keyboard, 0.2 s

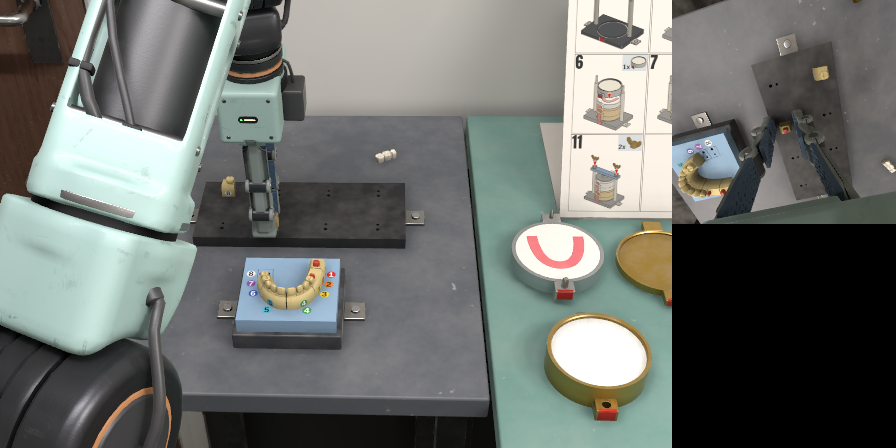R -96 663 809, 0 100 1, 5 -1 100, 26. Base. Camera 701, -2 65 76, 100 3 0

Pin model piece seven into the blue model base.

> x17
